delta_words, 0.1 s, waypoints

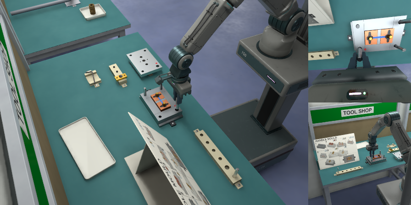R 90 840 760, 0 100 0, -46 0 89, 15. Base. Camera 943, -1 75 66, 100 1 0

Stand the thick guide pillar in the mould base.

R down 21 away 1 tipaway 0 close 15 B499500500
